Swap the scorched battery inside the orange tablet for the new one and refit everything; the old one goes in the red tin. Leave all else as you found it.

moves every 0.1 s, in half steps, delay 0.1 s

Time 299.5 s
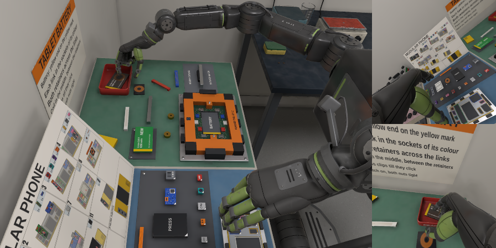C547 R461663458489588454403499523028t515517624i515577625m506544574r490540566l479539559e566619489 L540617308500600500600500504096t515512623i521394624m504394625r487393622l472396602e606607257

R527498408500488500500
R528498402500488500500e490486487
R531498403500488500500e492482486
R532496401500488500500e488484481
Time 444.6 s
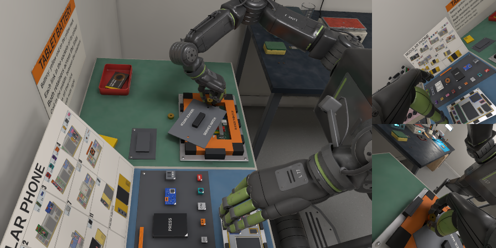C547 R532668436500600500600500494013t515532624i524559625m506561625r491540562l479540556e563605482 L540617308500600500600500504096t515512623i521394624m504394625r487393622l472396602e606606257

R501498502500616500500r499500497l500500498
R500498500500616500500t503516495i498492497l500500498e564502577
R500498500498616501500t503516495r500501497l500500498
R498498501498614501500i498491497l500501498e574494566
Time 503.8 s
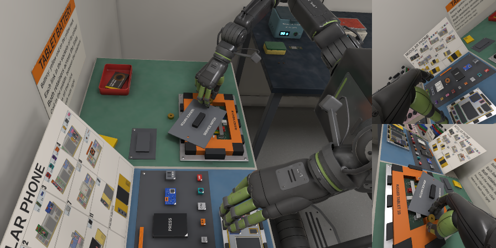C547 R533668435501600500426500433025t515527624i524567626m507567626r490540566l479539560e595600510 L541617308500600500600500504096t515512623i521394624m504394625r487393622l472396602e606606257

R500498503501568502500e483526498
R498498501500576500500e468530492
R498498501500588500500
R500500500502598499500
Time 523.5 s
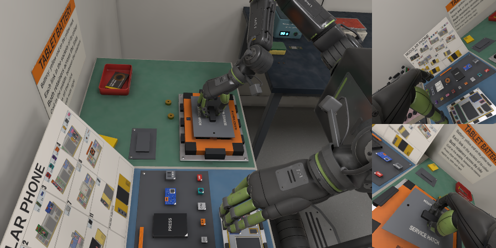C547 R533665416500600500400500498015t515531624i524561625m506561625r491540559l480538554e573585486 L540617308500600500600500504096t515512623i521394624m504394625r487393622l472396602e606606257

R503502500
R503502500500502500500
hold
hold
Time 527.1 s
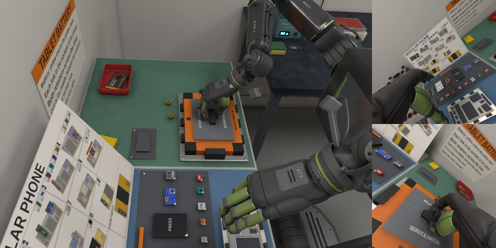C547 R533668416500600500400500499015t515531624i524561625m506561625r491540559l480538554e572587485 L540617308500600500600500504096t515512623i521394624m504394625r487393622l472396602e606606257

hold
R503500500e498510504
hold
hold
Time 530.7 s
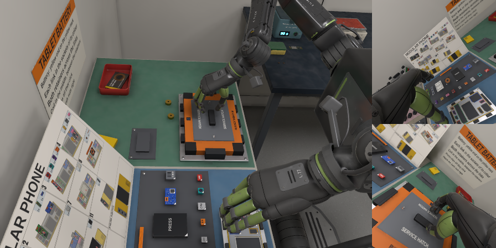C547 R529660419500600500402500480032t515523624i523570625m506570625r490540566l479539559e580587494 L541617308500600500600500504096t515512623i521394624m504394625r487393622l472396602e606606257

R456498534498440501500e524528534
R459498532498444501500e511536527
R460496531501446502500e498554524
R459498532501446502500e489568519
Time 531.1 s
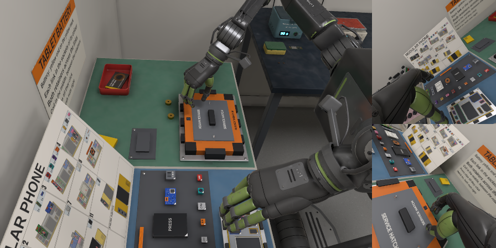C547 R519659426501600500420500440032t515523624i523570625m506570625r490540566l479539559e583595501 L540617308500600500600500504096t515512623i521394624m504394625r487393622l472396602e606606257

R457500533501444502500e482570509
R459500532501442502500e472568496
R457500533500438500500e460568481
R454500536500432500500e448558462
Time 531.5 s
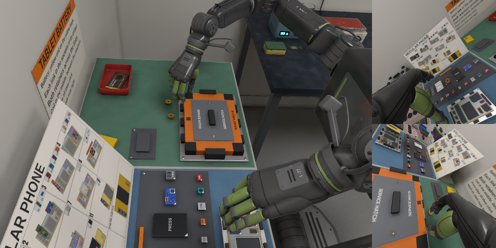C547 R509660433501600501453501412032t515523624i523570625m506570625r490540566l479539559e576611500 L540617308500600500600500504096t515512623i521394624m504394625r487393622l472396602e606606257

R451502538500428503500e439536444
R458520530500442503500
R472548522500460503500
R485554514501478502500
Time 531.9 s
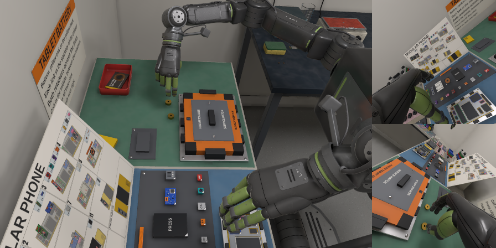C547 R499663440500600500497500400032t515523624i523570625m506570625r490540566l479539559e565618489 L540617308500600500600500504096t515512623i521394624m504394625r487393622l472396602e606606257

R495546506
R500528503
hold
hold
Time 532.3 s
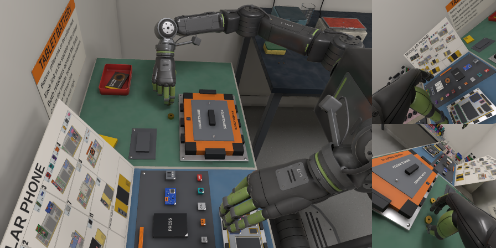C547 R498672441500600500503500400032t515523624i523570625m506570625r490540566l479539559e564622487 L540617308500600500600500504096t515512623i521394624m504394625r487393622l472396602e606606257

hold
hold
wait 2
R501508502
R500516503
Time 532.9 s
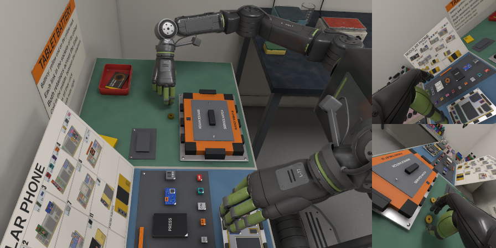C547 R497673441500600500503500400032t515523624i523570625m506570625r490540566l479539559e564622487 L540617308500600500600500504096t515512623i521394624m504394625r487393622l472396602e606606257

R501520502
R500514500
R502510499
R503506500
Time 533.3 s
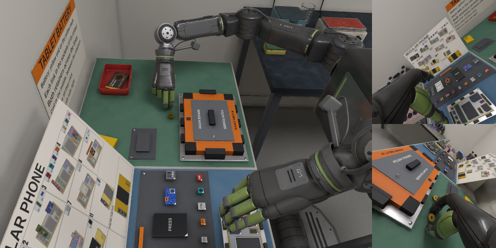C547 R497677441500600500503500400032t515523624i523570625m506570625r490540566l479539559e564624487 L540617308500600500600500504096t515512623i521394624m504394625r487393622l472396602e606606257

hold
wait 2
Rt500505500i500495500m500495500
hold
Rt500505500i500495500m500495500
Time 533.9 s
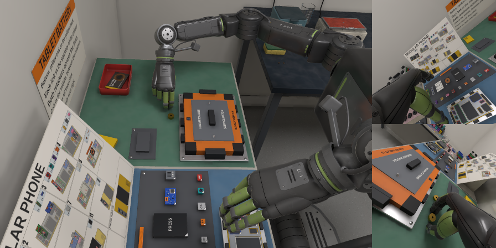C547 R497677441500600500503500400027t515525625i523567625m506568625r490540566l479539559e564624487 L540617308500600500600500504096t515512623i521394624m504394625r487393622l472396602e606606257

Rt500505500i500495500m500495500
R502498499t500505500i500495500m500495500
Rt500505500i500495500m500495500
Rt500501500i500495500m500495500
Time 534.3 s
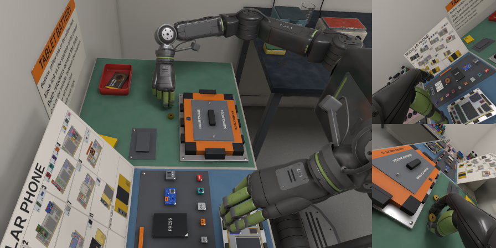C547 R497677441500600500503500400017t515530625i523562626m506562626r490540566l479539559e564624487 L540617308500600500600500504096t515512623i521394624m504394625r487393622l472396602e606606257

Rt501504499i500498499m500499499
Rt501509497i499497498m500497498r500500499l500501499
Rt502515495i499496498m500496497r500500497l501500497
Ri499494498m500495498l501501497
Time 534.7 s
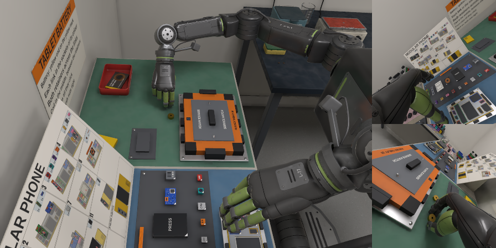C547 R497677441500600500503500400014t515531624i524561625m506561625r490540565l478539559e564624487 L540617308500600500600500504096t515512623i521394624m504394625r487393622l472396602e606606257

Rm500494498r500500497
Rt501511497i499493498r500500497l501501498
Rl500500498
Rm500494497r500500497l500500498
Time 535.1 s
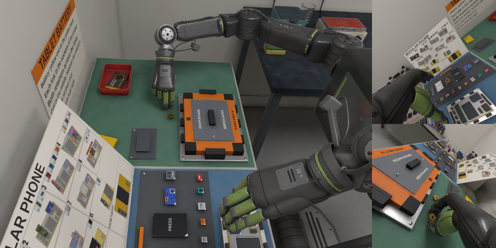C547 R497677441500600500503500400013t515533624i524561625m506561625r490540561l479540555e564624487 L540617308500600500600500504096t515512623i521394624m504394625r487393622l472396602e606606257

R501486502
R501466502r500501497l500501498e500482500
R506440501e501468504
R512418499e506462508
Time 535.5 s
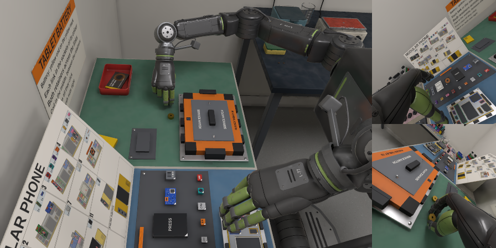C547 R497672441500600500503500400013t515532624i524560625m506561625r490541558l479540553e564620487 L540617308500600500600500504096t515512623i521394624m504394625r487393622l472396602e606606257

R520426497500480500500m500495498r500501498l500501498e495470494
R532454496500442500500e477482467
R544480491500414500500e469492453
R551494491500406500500r499501499e470496455
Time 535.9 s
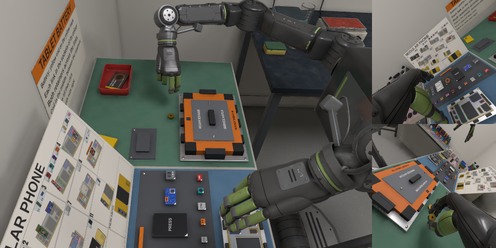C547 R502660441499600500531500405013t515532624i524560625m506561625r490542556l478542551e561616483 L541617308500600500600500504096t515512623i521394624m504394625r487393622l472396602e606606257

R555496490500406497500e481498462
R559498492502406499500e481498469
R561500491500404500500e487482477
R558500490500404500500e495456481
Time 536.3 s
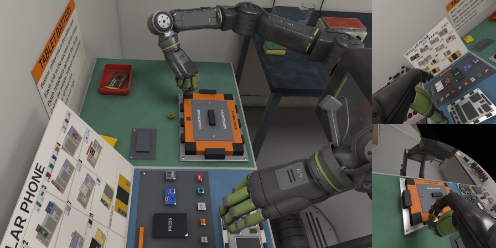C547 R514659438499600500586501449013t515532624i524560625m506561625r490542556l478542551e558614477 L540617308500600500600500504096t515512623i521394624m504394625r487393622l472396602e606606257

R557498492500404500500e501434482
R559500492502404499500e502434480
R558502493500408497500e506452488
R552506492500410497500e504472492
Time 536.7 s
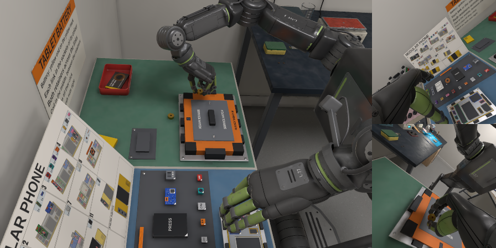C547 R527659436499600500598501519013t515532624i524560625m506561625r490542556l478542551e559601474 L540617308500600500600500504096t515512623i521394624m504394625r487393622l472396602e606606257

R539516495502430499500e502482493
R522530498500468500500e499490493
R508528501
R504512502
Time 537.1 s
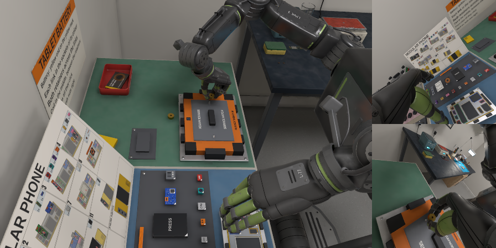C547 R533664435499600500583500556013t515532624i524560625m506561625r490542556l478542551e559598473 L541617308500600500600500504096t515512623i521394624m504394625r487393622l472396602e606606257

hold
hold
hold
R501498502
hold
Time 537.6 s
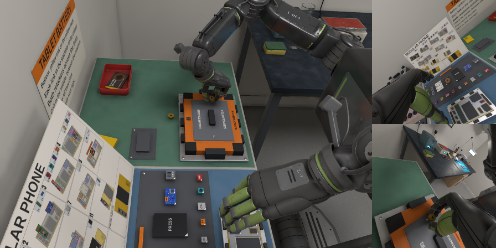C547 R534665435499600500583500555013t515532624i524560625m506561625r490542556l478542551e559599473 L540617308500600500600500504096t515512623i521394624m504394625r487393622l472396602e606606257

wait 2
R500500500
R498502501
R497502502
R497502502
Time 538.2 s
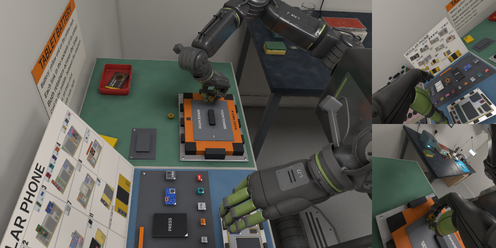C547 R533666435500600500583500556013t515532624i524560625m506561625r490542556l478542551e559599473 L540617308500600500600500504096t515512623i521394624m504394625r487393622l472396602e606606257

hold
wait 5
R504498502
hold
hold
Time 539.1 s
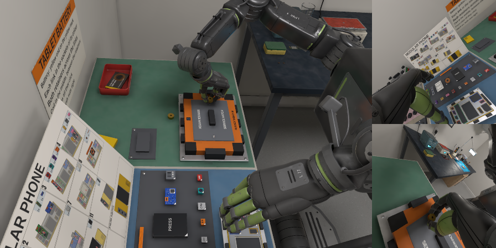C547 R533666435500600500583500556013t515532624i524560625m506561625r490542556l478542551e559599473 L540617308500600500600500504096t515512623i521394624m504394625r487393622l472396602e606606257

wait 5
R501500502
R501502502
R501504502
R502504503
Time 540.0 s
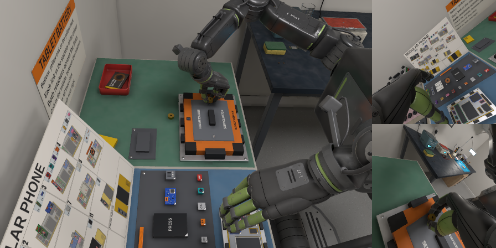C547 R533667435500600500583500555013t515532624i524560625m506561625r490542556l478542551e559600473 L540617308500600500600500504096t515512623i521394624m504394625r487393622l472396602e606606257

R504504502
R503504500
R501504502
R501504502
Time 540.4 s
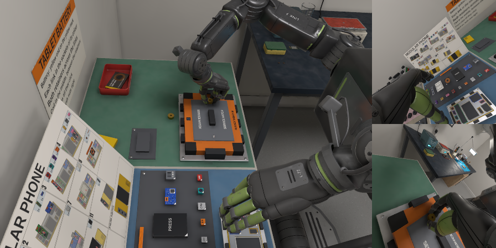C547 R533668435500600500583500555013t515532624i524560625m506560625r490542556l478542551e559600473 L540617308500600500600500504096t515512623i521394624m504394625r487393622l472396602e606606257

R503502500500500500500
hold
hold
R502502503499520498500t501518495i498490497m500494498r500501500
R504502502499544498500t501519494m500493498e503506510
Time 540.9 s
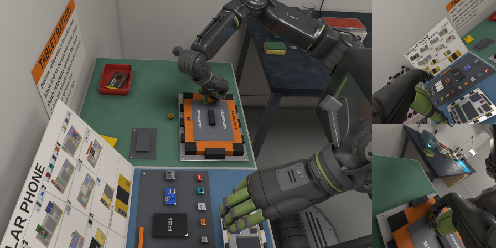C547 R533668435500600500584500554013t515532624i524560625m506560624r490542556l478542551e559601473 L540617308500600500600500504096t515512623i521394624m504394625r487393622l472396602e606606257

R504502502500574500500i498490496
R503502500500602500500t502519493m499493497e518512539
R503502500498614501500e528508552
R503502500498616501500
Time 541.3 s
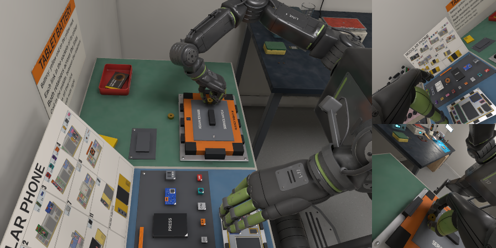C547 R533668435500600501600500495012t514532624i524559625m506560625r490543556l478542551e562602481 L540617308500600500600500504096t515512623i521394624m504394625r487393622l472396602e606606257

R503502500499618498500
R500502500499618498500
R500500500500618500500
R500500500498618501500e579500573
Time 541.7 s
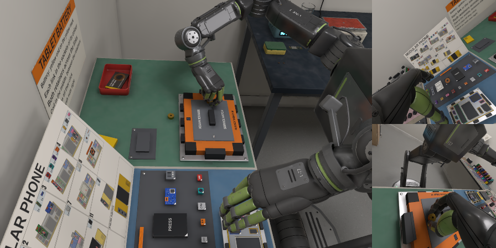C547 R533668436500600501560501420012t514533624i524559625m506560624r490543556l478542551e575605497 L541617308500600500600500504096t515512623i521394624m504394625r487393622l472396602e606606257

R500502500498614501500
R500502500498608501500
R500500500498592501500e557484532
R500500500498578501500
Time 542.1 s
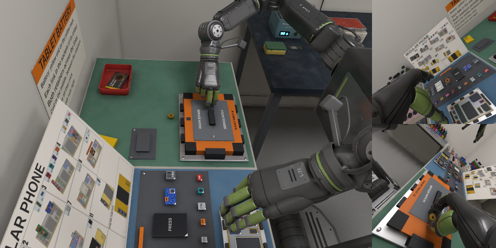C547 R533668436500600501482501402012t514533624i524559625m506560624r490543556l478542551e590603508 L541617308500600500600500504096t515512623i521394624m504394625r487393622l472396602e606606257

R500500500500570500500t504519494
R500500500500564500500
R500502500500562500500e511486501
R500502500500560500500e504508505
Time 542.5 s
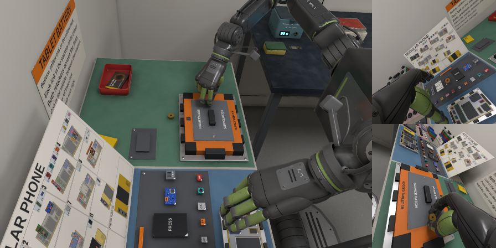C547 R533668436500600501436501423012t515532624i524559625m506560624r490543556l478542551e595598509 L541617308500600500600500504096t515512623i521394624m504394625r487393622l472396602e606606257

R500502500500560500500e498524507
R501502502500564500500e488528501
R500502503500576500500e472534494
R500502503502586499500e453536486
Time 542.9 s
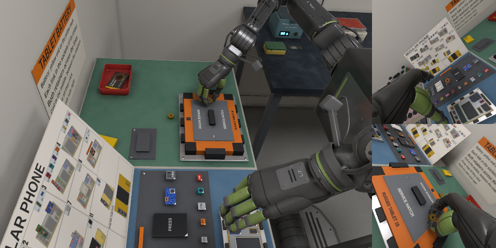C547 R533668436500600500408500462012t515533624i524559625m506560624r490543556l478542551e593604509 L541617308500600500600500504096t515512623i521394624m504394625r487393622l472396602e606606257

R500502503502594499500
R500502503502604499500
R500502503502612499500
R500502503502616499500e412478409
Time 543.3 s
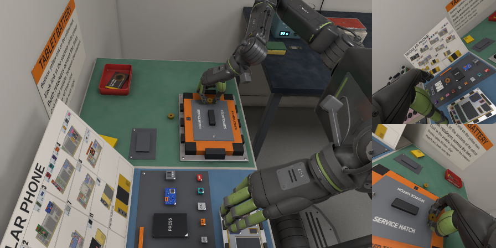C547 R533668435500600499406501534012t515532624i524559625m506559624r490543556l478542551e576604498 L541617308500600500600500504096t515512623i521394624m504394625r487393622l472396602e606606257

R502502503502616499500e425474406
R502502503503618498500e439464405
R502502503503616498500e457452412
R502502503503616498500e470456422
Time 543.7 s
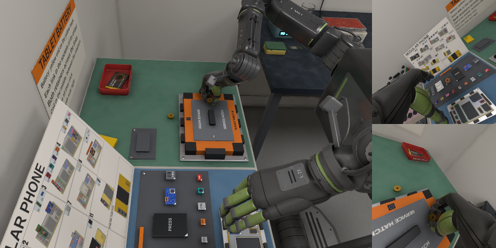C547 R533668435500600499465501594012t515532624i524559625m506559624r490543556l478542551e563596479 L540617308500600500600500504096t515512623i521394624m504394625r487393622l472396602e606606257

R502502503502586499500e483470445
R502502503500540497500
hold
hold
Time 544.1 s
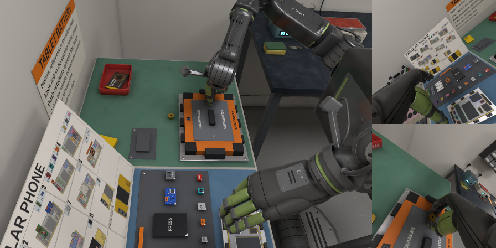C547 R533668435500600500514500599012t514532624i524559625m506560624r490543556l478542551e561592472 L540617308500600500600500504096t515512623i521394624m504394625r487393622l472396602e606606257

Rt504519494m500494498
R504500502t502509498i499496499m500497499
R504498502500496500500t500499500i500501500m500501500
R502498503500484500500t500498500i500502500m500502500
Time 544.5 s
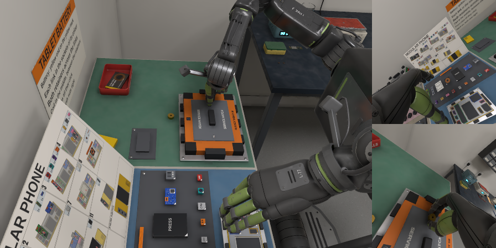C547 R533668435499600500513500599014t514531624i524560625m506560625r490543556l478542551e561592472 L540617308500600500600500504096t515512623i521394624m504394625r487393622l472396602e606606257

R502498503499466498500t500496500i500504500m500504500
R504498502499436498500t500497500i500504500m500504500e516488521
R504498502500408500500
R502498503500394500500m500502500r500499501l500499501
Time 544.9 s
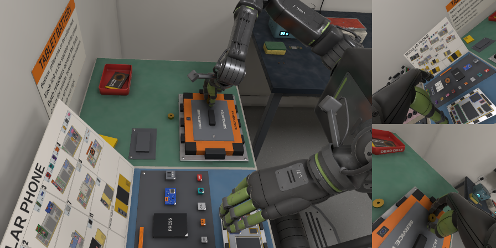C547 R533668436500600500467500594022t514527624i524564625m506564625r490543556l478542551e565590477 L540617308500600500600500504096t515512623i521394624m504394625r487393622l472396602e606606257

R501498502500394500500i500502500r500500503e547496567
R501498502500394500500t501499500m500502501r500499504l501498505
R501498502498392501500r500497504l501499504e569540596
R501498502498394501500r500498506
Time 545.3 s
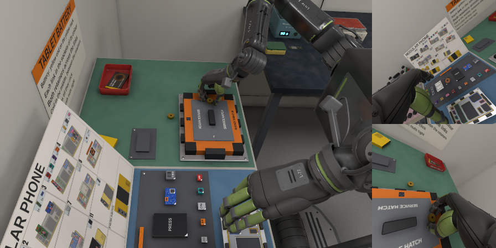C547 R533668436501600500409501541024t515527624i524566625m506566625r490541560l479540555e577593495 L540617308500600500600500504096t515512623i521394624m504394625r487393622l472396602e606606257

R500498503498396501500i499501501m501500500l500500502
R500498500498406501500r500500504e572532560
R500498500498414501500l500500502
R500498500500422500500
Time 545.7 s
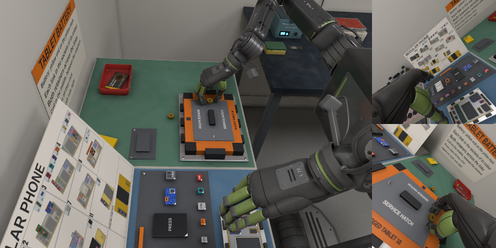C547 R533668435501600500405501469025t515527624i523567626m507566626r490540565l478540557e592600508 L541617308500600500600500504096t515512623i521394624m504394625r487393622l472396602e606606257

R500498503498428501500r500500501l500500502
R500498503498432501500
R500498503500434500500e499530506
R500498500500432500500l501500501e491540505
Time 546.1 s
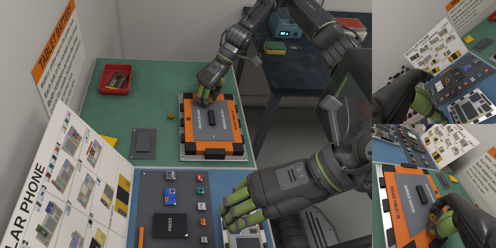C547 R532668436501600501433501426025t515527624i523567626m507566626r490540566l478540559e595605511 L541617308500600500600500504096t515512623i521394624m504394625r487393622l472396602e606606257

R500498500498428501500e480544498
R502498499498424501500e470542490
R503500500500412500500
R503498500501398502500
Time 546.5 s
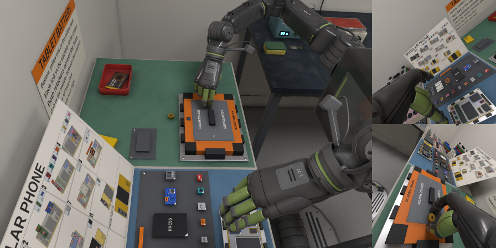C547 R533668436501600500486500401025t515527624i523567626m507566626r490540566l479539559e589613509 L541617308500600500600500504096t515512623i521394624m504394625r487393622l472396602e606606257

R503496498498392501500
R503498498498392501500
R502500499500392500500e427500435
R503498500501392502500
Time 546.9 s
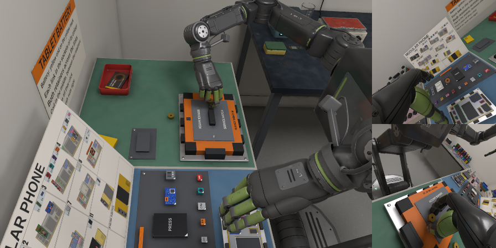C547 R533668435500600499563499422025t515527624i523567626m507566626r490540566l479539559e573615497 L540617308500600500600500504096t515512623i521394624m504394625r487393622l472396602e606606257

R503498500501392502500e440484430
R504498502501394502500
R502498503501392502500e459480438
R503500500501392502500e468458439
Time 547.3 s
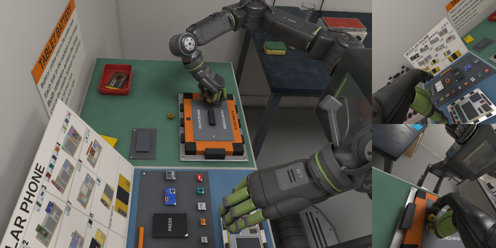C547 R533668435500600499600500492025t515527624i523567626m507566626r490540566l479539559e562612483 L540617308500600500600500504096t515512623i521394624m504394625r487393622l472396602e606606257

R501498502501392502500e476438440
R502496503503404500500e486452455
R502496503503444500500
R501500502500482500500
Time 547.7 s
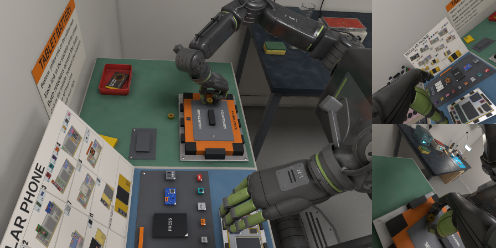C547 R533668435500600500584499554025t515527624i523567626m507566626r490540566l479539559e558603474 L541617307500600500600500504096t515512623i521394624m504394625r487393622l472396602e606606257

R500500503
hold
Rt500505500i500494500m500494500
hold
